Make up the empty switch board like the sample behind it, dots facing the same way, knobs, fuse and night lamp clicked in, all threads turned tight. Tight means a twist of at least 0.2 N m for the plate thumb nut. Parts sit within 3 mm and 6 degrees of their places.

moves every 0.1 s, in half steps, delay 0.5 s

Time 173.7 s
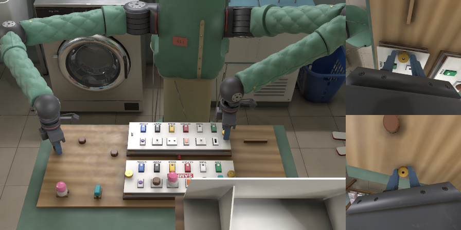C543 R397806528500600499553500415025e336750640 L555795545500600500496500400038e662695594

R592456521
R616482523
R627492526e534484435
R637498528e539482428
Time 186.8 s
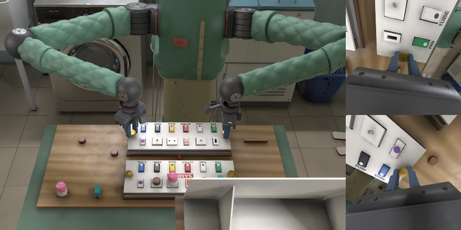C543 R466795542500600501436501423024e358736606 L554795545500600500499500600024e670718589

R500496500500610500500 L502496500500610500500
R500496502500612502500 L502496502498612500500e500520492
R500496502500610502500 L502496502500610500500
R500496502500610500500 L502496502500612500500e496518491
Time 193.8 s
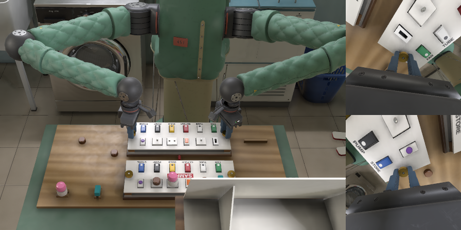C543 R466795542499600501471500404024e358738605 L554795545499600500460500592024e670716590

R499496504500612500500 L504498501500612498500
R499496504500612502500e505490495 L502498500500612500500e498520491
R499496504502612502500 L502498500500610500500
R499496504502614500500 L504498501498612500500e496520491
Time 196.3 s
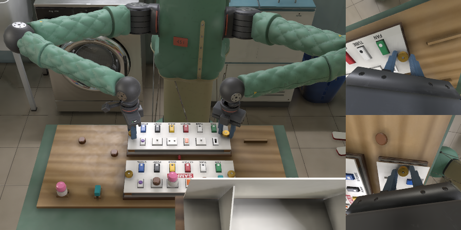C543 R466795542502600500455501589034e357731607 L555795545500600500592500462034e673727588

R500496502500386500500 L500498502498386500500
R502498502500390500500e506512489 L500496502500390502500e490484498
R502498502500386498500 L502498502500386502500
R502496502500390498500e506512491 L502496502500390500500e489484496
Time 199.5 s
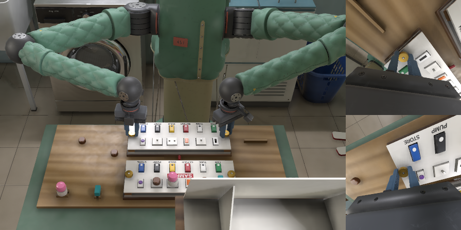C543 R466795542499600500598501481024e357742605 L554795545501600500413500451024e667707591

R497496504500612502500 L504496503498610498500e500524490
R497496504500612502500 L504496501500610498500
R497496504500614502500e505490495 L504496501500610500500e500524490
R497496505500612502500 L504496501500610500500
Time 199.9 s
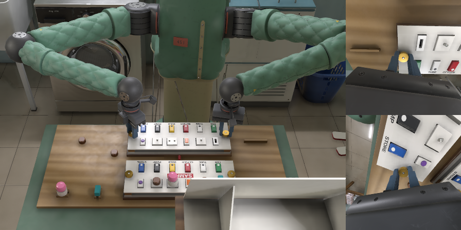C543 R467795542499600500564501423024e358740604 L554795545500600500402500518024e669712590

R497496505502612502500 L504496501498610500500e498520491
R497496504502610502500e507494493 L502496500498610498500
R499496504502610502500 L502496500498610498500
R499496504500612502500e505492495 L502496500498610500500
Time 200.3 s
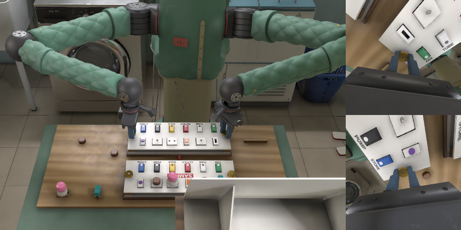C543 R467795541500600501480501402024e358739605 L554795545500600499452500588024e670716590

R499496504500612502500 L502496500500610500500
R499496504500610500500e505490497 L502496500500608500500e498520491
R499496504500614500500 L502496500498610500500
R499496504500610500500 L502496500498608500500e496518491
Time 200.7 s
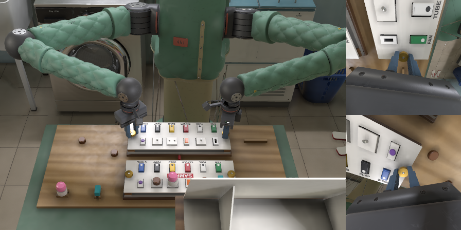C543 R466795542500600502422501437024e358737605 L554795545499600500519501598024e671720589

R501496504502614502500 L502496502498612500500
R502496502502612502500e507488493 L502496502498612500500e496518491
R502496502500612500500 L502496502500610500500
R502496502500612500500e507488495 L502496502500612500500e496516491
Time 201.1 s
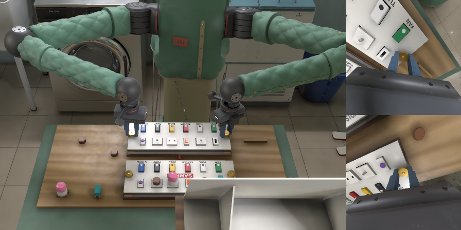C543 R466795542501600501402501522024e357734606 L554795545499600500589500546024e672724588

R500496502500602500500 L502496502500602500500
R502496502500566502500 L502496502500568500500
R502496502500526502500
hold
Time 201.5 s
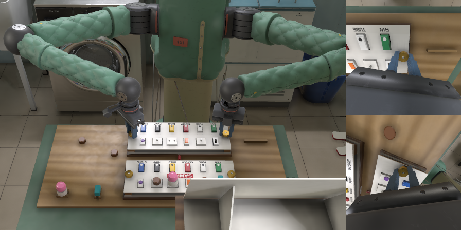C543 R466795542501600500446500584024e358732607 L554795545499600500596500471024e673727588

hold
R502496500500488500510 L504496503500488500510
R502496500500472500500 L504496503500472500500
R502496500500438500500e504508493 L504496503500440500500e495492497
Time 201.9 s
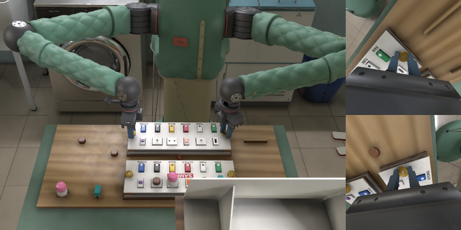C543 R466795542501600499508500600024e358730607 L554795545500600500559500419024e673730587

R502496502500406500500 L502498502500410500500
R500496502498390500500 L500496502500394500500e491486496
R500498502498388500500 L500498502500392500500
R500498502500386500500e504514491 L500498502500390500500e493488496
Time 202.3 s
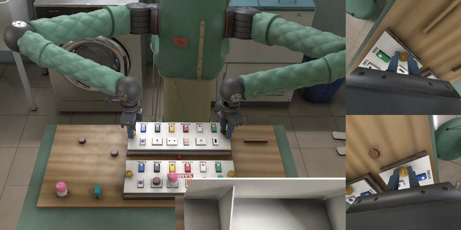C543 R466795542501600500513500599024e358730607 L554795545500600500555500417024e673730587

R502498502500386500500 L500498502500390500500
R502498502500386500500e504512491 L502496502500390500500e491486496
R502498502500386500500 L502498502500390500500
R502494502500388500500 L500496502500390500500e491486496
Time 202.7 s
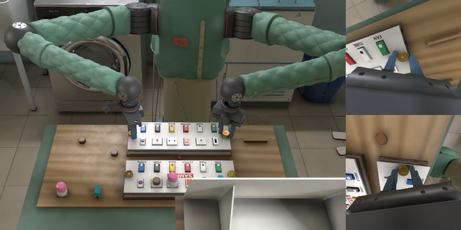C543 R466795542501600500455501589034e358732607 L555795545499600500592501460034e673728588

R500496502498388500500e504512493 L500498502500390500500
R500498502498388500500 L500496502500390500500
R500498502500386500500 L502496502500390500500e491486496
R502498502500386500500 L502498500500392500500
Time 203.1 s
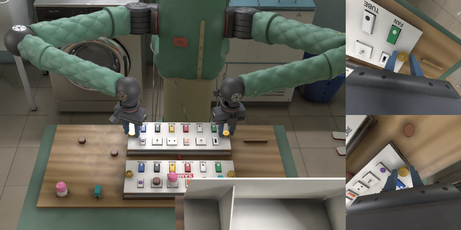C543 R466795542501600500408501538034e357734606 L555795545499600500596501527034e672724589

R502496502500388500500e506512491 L502498500500394500500e489484496
R500498502500388500500 L502498502500392500500
R500496502500388500500e506512491 L500496502500390500500e489484496
R500498502500390500500 L499496504500392500500
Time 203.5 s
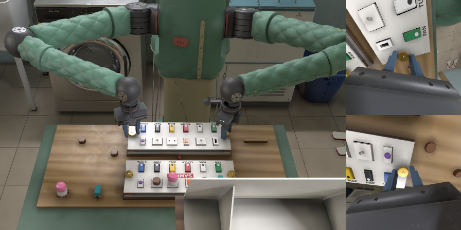C543 R466795542501600500408501460034e357736606 L555795545500600500549501587034e672721589

R502496502500390500500e504510493 L502496502500392500500e488480498
R502498502500386500500 L502496502498390500500
R502496502498386500500e503508495 L502498502500390500500
R502498502500386500500 L500498502500392500500e487484495
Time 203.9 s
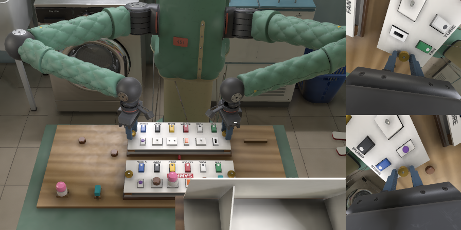C543 R466795542500600501467501406034e357738605 L555796545500600500473500596034e671717590

R502496500500386500500 L500498502500390500500
R502496500500388500500 L500496502500390502500e486480497
R500498502500388500500 L502498502500392502500
R500496502500388500500 L502496502498402500500
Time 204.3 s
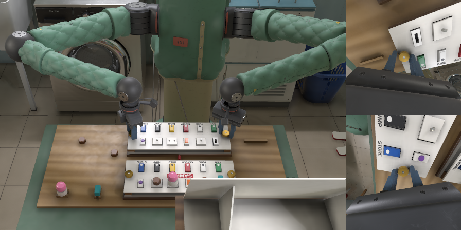C543 R466795542499600500553501415034e357740605 L555795545501600500409501540034e669712590

R502498502500390500500e503512495 L502498502500418500488e485486495
R502498502500400500500 L500496502500460500500
R502496502498414500488 L502496502500506500500
R500498502500460500500 L502498502500558500500
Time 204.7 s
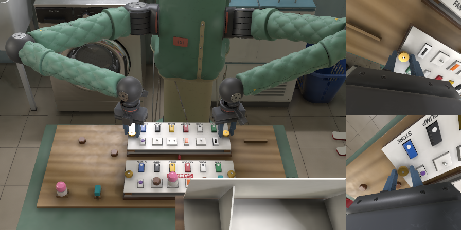C543 R466795541500600500598500480034e357742605 L555795545500600500407500464034e667708591

R500496502500508500500 L502498502500592500500e502528488
R500496500500556500500e505492495 L502498502500608500500
R500496500500586500500 L501498504500608500500
R500496500500582502500 L501496504500586500500
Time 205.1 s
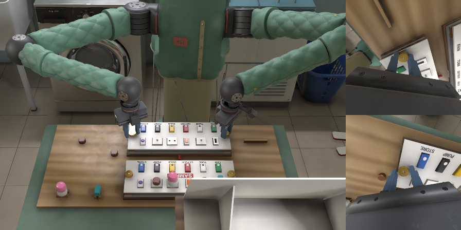C543 R466795542500600499584500554034e357743605 L555795545500600500439500421025e666704592

R500496500500556502500 L503496505500556500500e498516491
R500496500500542500500 L504496503500540500500
R500496500500540500500 L504496503500538498500
R500496500500538500500 L504496503500538498500
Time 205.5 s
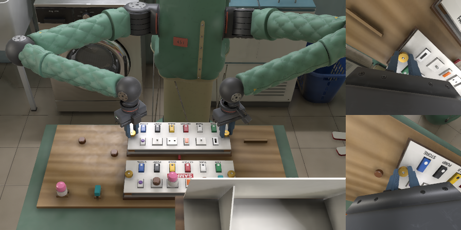C543 R466795542501600500582500557024e357744605 L555795544500600500407500463025e667707591

R500496500498544502500e506498493 L504498503500542498500
R500496500500568502500 L504498503500568498500
R500496500500596500500e505492495 L504498503500596498500e500522490
R500496500500610500500 L505498503500610498500
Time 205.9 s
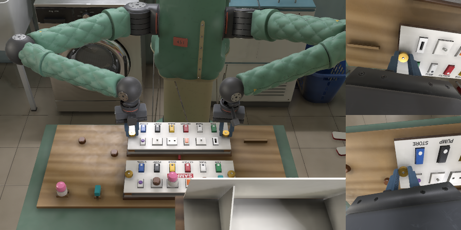C543 R466795542500600500598500519024e357743605 L554795545500600499400500507025e669711591

R500496502500606502500 L505498503500606498500e502522492
R500496502500582502500 L504498501500580500500
R500496502500556500500 L504498501500554500500
R500496502500540500500 L504498501500542500500
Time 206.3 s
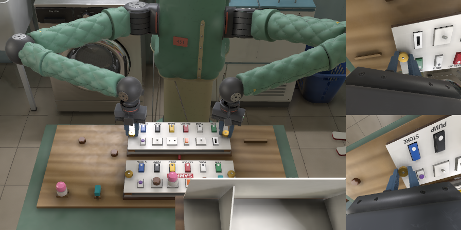C543 R466795542500600500598500481024e357742605 L554795545500600499410501543025e669713590

R500496502500538500500e506494493 L504498501498540498500e495508493
R500496502500538502500 L504498501498538498500
R500496502500544502500 L502496500500542500500
R500496502500568502500 L502496500500566500500e498516491
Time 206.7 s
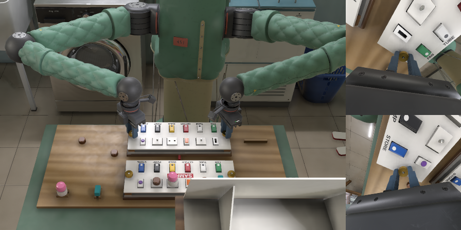C543 R466795542500600500563500422024e357741605 L554795545500600499460500591024e671717590

R500496502500594500500 L502496500500594500500
R500496502500608500500e505494495 L502496500498610500500e498520491
R500496502502606500500 L502496500498608500500
R500496502502580502500 L502496500498582500500
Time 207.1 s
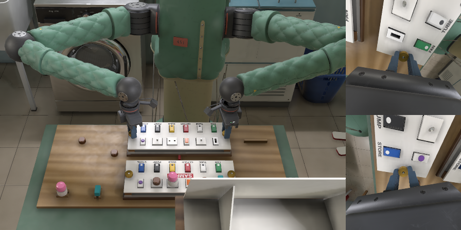C543 R466795542500600500540500408024e357740605 L554795545500600499487501599024e671718589

R500496502500556502500 L502496500500556500500e497510493
R500496502500542500500 L502496500498542500500
R500496502500538500500e505494495 L502496500498538500500
R500498502500486500500 L500498502500486500500
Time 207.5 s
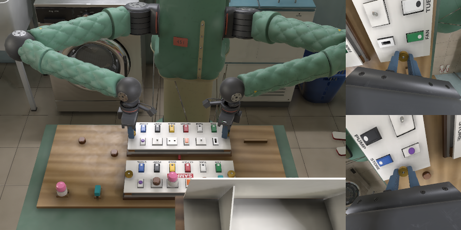C543 R466795542501600501480501402024e357739605 L554795545499600500545500589024e672721589

hold
hold
hold
hold
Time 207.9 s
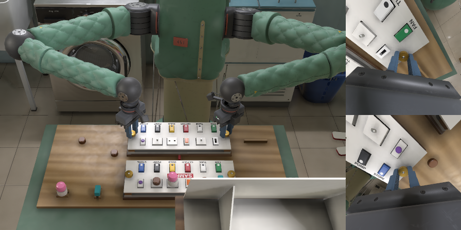C543 R466795542501600501439501421024e357738605 L554795545499600500580501560024e672723589

R500498502500488502510
R499498504500472502500
R499498504500444500500
R500496502500420500500
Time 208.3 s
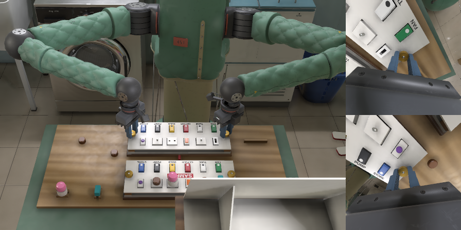C543 R466795542501600501444501417024e357737606 L554795545499600500576501565024e672723589

R500496502500406500500
R500496502500404500500e506508491
R500498502500402500500
R502496500500404500500
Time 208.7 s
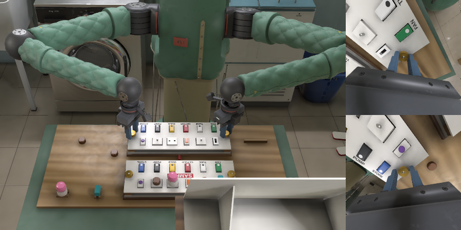C543 R466796542500600501455501410034e357738605 L554795545499600500576501565024e672723589

R502498502500402500500e506512491
R502498502500404500500
R500498502500406500500
R500496502500422500488e506506493
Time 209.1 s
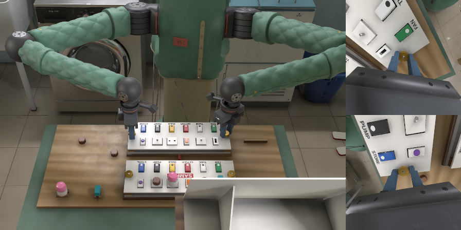C543 R466795542499600501520501402034e357740605 L554795545499600500576501565024e672723589

R500496502500462500500
R502496502500508500500
R500498502500556500500
R500498502500592500500
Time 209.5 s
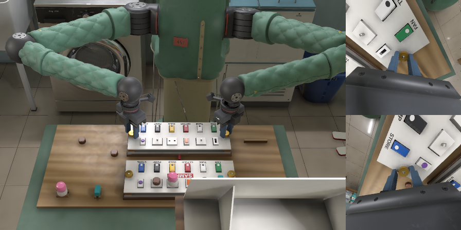C543 R466795542499600500579501438034e357741605 L554795545499600500576501565024e672723589

R500498502500608500500e505492495
R500498502500610500500
R500498502500612500500
R500496502500610500500e507494493
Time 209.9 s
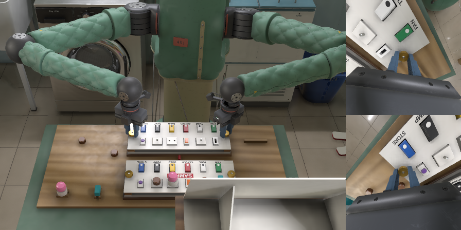C543 R466795542499600500588501452024e357742605 L554795545499600500576501565024e672723589

R500496502500612500500
R500496502500606502500
R500496502500580502500
R500496502500554500500
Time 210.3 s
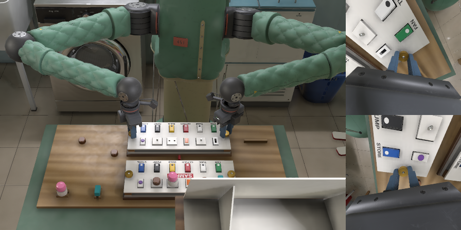C543 R466795542500600501539501408024e357740605 L554795545499600500576501565024e672723589

R500496502500540500500e505496495
R500496502500538500500
R500498502500492500500
hold
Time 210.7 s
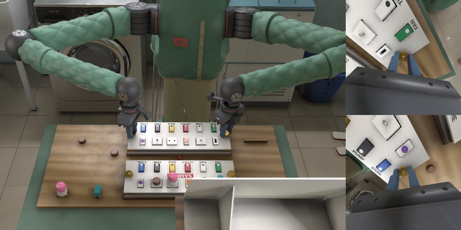C543 R466795542500600501462501407024e357739605 L554795545499600500576501565024e672723589

hold
hold
hold
R502498502500498500490 L500498502500500500490
